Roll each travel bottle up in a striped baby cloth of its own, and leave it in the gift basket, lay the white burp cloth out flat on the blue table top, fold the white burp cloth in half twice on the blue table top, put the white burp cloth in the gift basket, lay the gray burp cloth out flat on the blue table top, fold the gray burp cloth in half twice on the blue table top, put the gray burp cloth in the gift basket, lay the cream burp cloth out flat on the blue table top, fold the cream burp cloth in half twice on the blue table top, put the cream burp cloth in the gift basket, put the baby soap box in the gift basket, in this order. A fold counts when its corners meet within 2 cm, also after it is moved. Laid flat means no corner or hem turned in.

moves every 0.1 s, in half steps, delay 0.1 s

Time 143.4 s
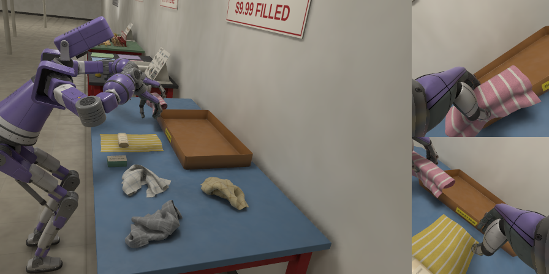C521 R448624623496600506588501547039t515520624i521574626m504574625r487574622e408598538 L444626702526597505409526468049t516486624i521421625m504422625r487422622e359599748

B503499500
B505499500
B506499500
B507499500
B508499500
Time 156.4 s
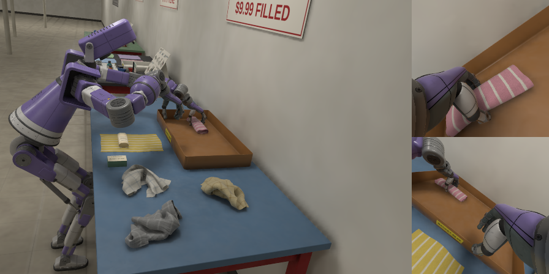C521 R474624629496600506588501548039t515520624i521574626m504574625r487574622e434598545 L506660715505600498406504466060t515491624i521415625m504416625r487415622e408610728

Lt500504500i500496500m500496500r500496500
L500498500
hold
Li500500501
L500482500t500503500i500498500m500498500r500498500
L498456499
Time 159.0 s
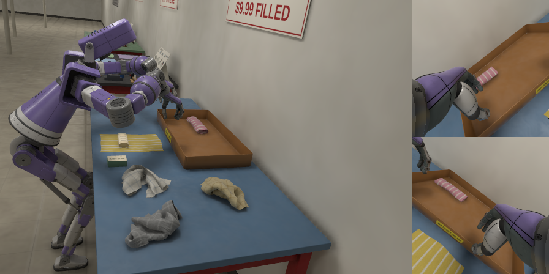C521 R474624629496600506588501548039t515520624i521574626m504574625r487574622e434598545 L456626700504600494401503484044t515482624i521424625m504422625r487423622e383597756

L463500485498502506500t500497500i500502500m500501500
L472500488498502504500t500501500i500499500m500501500
L485500494t500501500
L493500497
L498500499499500502500
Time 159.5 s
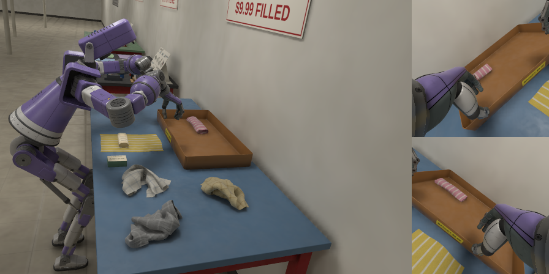C521 R474624629496600506588501548039t515520624i521574626m504574625r487574622e434598545 L449626697501600493401500485041t515481624i521425625m504424625r487424622e381597757

hold
hold
B496498500
B488493499
L499498497 B477486497
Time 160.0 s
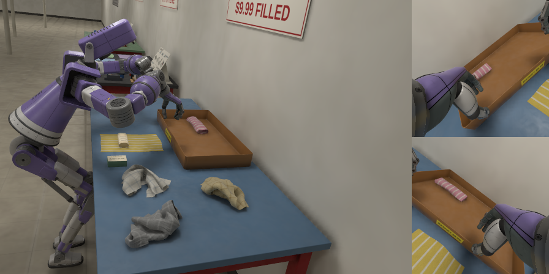C521 R472624627496600506588501548039t515520624i521574626m504574625r487574622e432598543 L448627695501600492401499485041t515481624i521425625m504424625r487424622e380597755

B467479496
B457473495
B451469495
B447467494
B444465494
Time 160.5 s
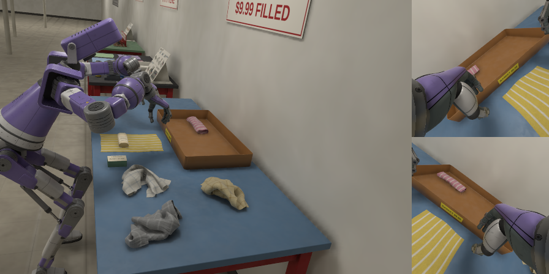C521 R457624604496600506589501546039t515520624i521574626m504574625r487574622e415598520 L434626672501600492401500487041t515481624i521425625m504424625r487424622e367597732

B445466494
B448468495
B453470495
B459474496
B467480496
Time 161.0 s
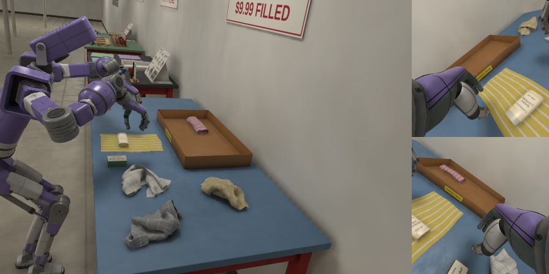C521 R436624574496600506590500544039t515520624i521574626m504574625r487574622e395598493 L415626642501600493401500489041t515481624i521425625m504424625r487424622e350597707

B477486497
B488493498
hold
hold
hold
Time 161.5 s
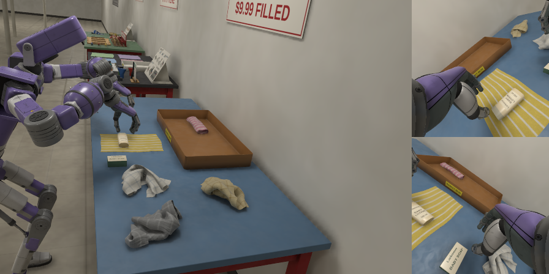C521 R433624570496600506590501544039t515520624i521574626m504574625r487574622e389598487 L412626638500600493401500490041t515481624i521425625m504424625r487424622e346597701

hold
hold
hold
R499500502
R494502506 L496502501
R489506513500498500500 L491504501
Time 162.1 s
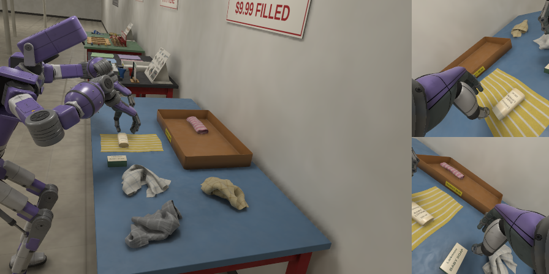C521 R433624570496600506590501544039t515520624i521574626m504574625r487574622e390598487 L412626638500600493401500490041t515481624i521425625m504424625r487424622e346597701

R481510523500496500500 L487508502
R475514529500496500500 L482510502r500501500
R467520537498496499500 L478516503502500501500i500501500m500501500
R463524542498494499500 L475520504
R463526542500494500500 L475524504
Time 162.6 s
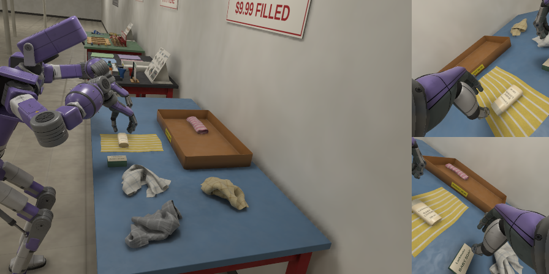C521 R427628577497600505588501547039t515520624i521574626m504574625r487574622e394601492 L407629639500600493401500490041t515481624i521425625m504425625r487425622e343599703

R463530542500494500500 L476526502
R464532540500494500500 L474530501502500501500
R466536541498494499500 L475534504
R467538537 L476536502
R468540535500496500500 L478538501r500501500
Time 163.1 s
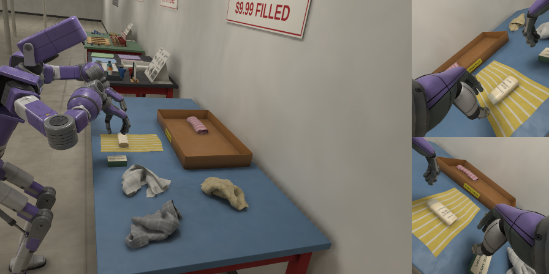C521 R417636588497600504586501551039t515520624i521574626m504574625r487574622e400606500 L401637640500600494401500489040t515481624i521426625m504425625r487425622e338603705

R471542534e515522529 L478542501t500495500i500503500m500501500
R473546533500498500500e514522531 L478542501t499500500i500499500m499500500
R474548531501498498500 L480546501t499500500i500500501m500501500
R475550529 L480548501t500501500i500499500
R476552525500498500500 L483550500i500501500e485516501
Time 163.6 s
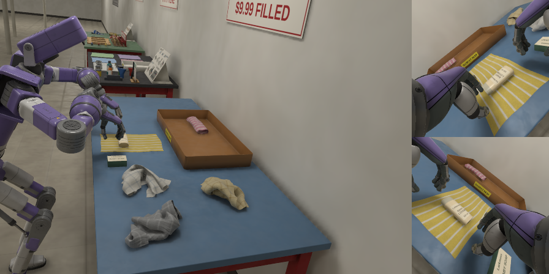C521 R409649597497600505585500553039t515520624i521574626m504574625r487574622e403614507 L395649640500600494401500489039t515480624i521426626m504426625r487426622e333609706

R478552524 L485550501
R485548518 L487548500
R489544513 L489544500
R491534507 L494534500
R494524506 L496524501
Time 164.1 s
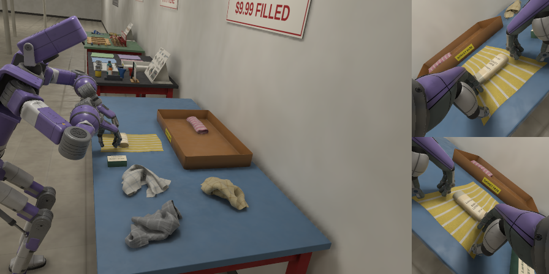C521 R405660601497600504584500554039t515520624i521574626m504574625r487574622e402622512 L392660640500600494401500490038t515480624i521427626m504426625r487426622e329614706

R499512504 L498512499
hold
L500500500
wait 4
L502500501
hold
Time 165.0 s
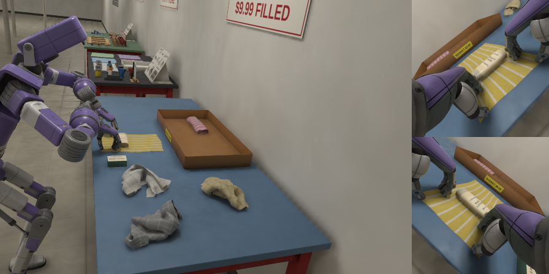C521 R405663602497600504584500554039t515520624i521574626m504574625r487574622e402623512 L392663640500600494401500489038t515480624i521427626m504426625r487426622e329615706

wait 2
R500502500
R500504500 L500504500
R500506500 L500506500
R498506499 L500508500
R498506499 L500508500502498501500
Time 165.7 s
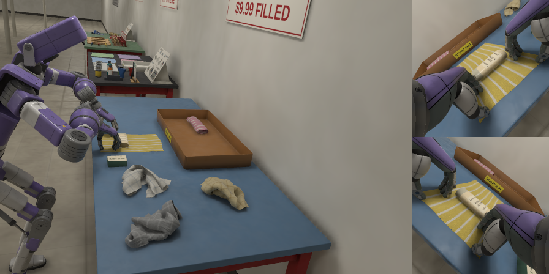C521 R405663602497600505584500554039t515520624i521574626m504574625r487574622e402623512 L392663640501600494401500489038t515480624i521427626m504427625r487426622e329615706

hold
Rt501500500 L500508500500500500500
R500508500m500500501 Lm499499501
hold
Rm500500501
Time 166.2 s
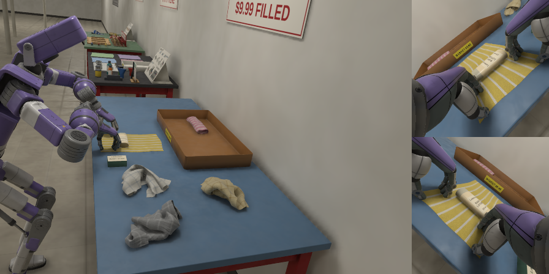C521 R405663602498600505584499554039t515520624i521574626m504573625r487574622e402623512 L392663640501600495401500489038t514480624i521427625m504427625r487426622e329616706

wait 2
Rt500505500i500494500m500495500r500495500 L499506502t501495500i500505500m500504501r500505500
R498506499
Rt500505500i500494500m500495500r500495500 Li500506500m500505500r500505500
Rt500505500i500493500m500496501r500495500 Lt500496500i500506500m500505500r500505500
Rm500496500r500495500 L497508501i500506500m500505500r500505500
Rt500505500i500493499m500495500r500495500 Lt500496500i500506500m500505500r500505500
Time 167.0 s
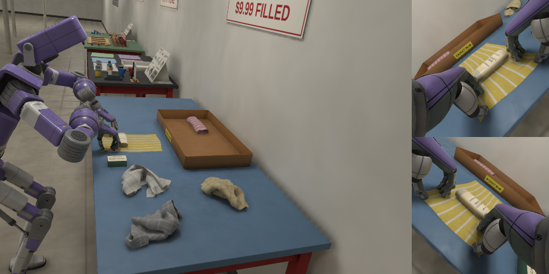C521 R405663602498600505584499554025t515526624i521565626m504566625r487566622e402623512 L392663640501600495401501489026t515475624i521436626m504433625r488434622e329616706

Rt500505500i500493499m500495500r500495500 Lt500495500i500506500m500505500r500505500
Rt500505500i500493500r500495500 Li500506500m500505500r500505500
Rt500505500i500495500m500495500r500495500 L499506502t500495500i500506500m500505500r500505500
Rt500505500i500495500m500495500r500495500 Lt500495500i500507499m500505500r500505500
Rt500506500i500494500m500495500r500495500 Lt500495500i500507499m500505500r500505500
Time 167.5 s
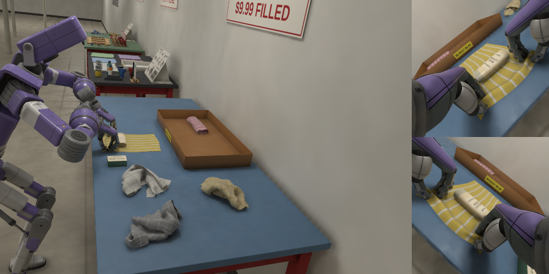C521 R405663602497600505584500554013t515531625i521557626m504561625r487559622e402623512 L392663640501600495401500489014t515471625i521443626m504439625r487441622e329615706

Rt500506500i500494500m500495500r500495500 Lt500494500i500506499m500505500r500506500
Rt500506500i500493499m500495500r500495500 Lt500494500i500505500m500505500r500506500
Rt500506499i500494498m500495500r500495500 Lt500494499i500504499m500505500r500506500
Rt500507499m500495500r500494500 Lt500493499m500505500r500506500
Rt500503499m500495500r500495500 Lt500493499i500503499m500505500
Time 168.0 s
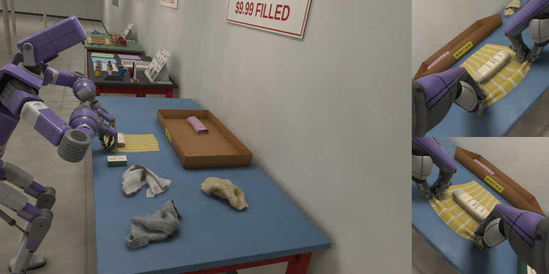C521 R405663602497600505584500554000t515537625i522551626m504553625r487550622e402623512 L392663640501600495401500489001t515465625i521451625m504447625r487451622e329616706

Rm500495500 L499508502t500497499m500505500
R501506498t501509498i499496499m500498499 Lt500499499m500505500
Rt502522492i498489496m500496497 Lt501485495i498507497m500503498
Rt504534484i497482491m500492495 Lt503471489i498513494m500505496
Rt505538480i497478489m501490494 L497506501t505462482i497519491m501507495
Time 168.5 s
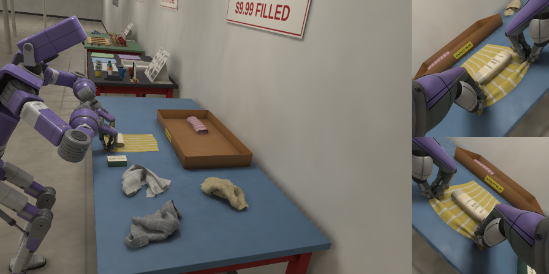C521 R405663602497600505584500554000t515538625i521551626m504551625r487547622e402623512 L392663640501600495401501489000t515464625i521451625m504451625r487453622e329616706

R503506499t505537481m501491495 Li497520490
R503506499 L502506501m501509495
Lt504465482i496521490m500510495
L499508502i497522489
R501508498
hold
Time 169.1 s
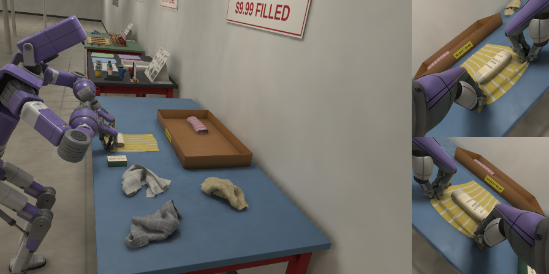C521 R405663602497600505584500554000t514540624i522550626m504551625r487547622e402623512 L392663640501600495401501489000t516460624i522449626m505450625r487453622e329616706

hold
R503504499 L501504503499500502500
R503500499499500504500 L501498503499500504500
R504492499498500506500 L502492501498500506500
R504484499498500506500 L504484501498500506500
R504478499499500508500 L506478502497500508500
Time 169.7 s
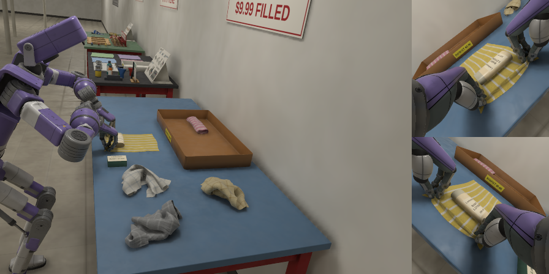C521 R405662602495600504584502554000t514540624i522550626m503551625r487547622e403622513 L392662640498600494401497489000t516460624i522449626m505450625r487453622e330614706

R506476500498500512500 L507476505494500511500
R510476502496502516500 L509476503493500514500
R511476504496502518500 L511476504492498516500
R513478505495500519500 L513478505493498519500
R516480504492502521500 L515482505492498521500
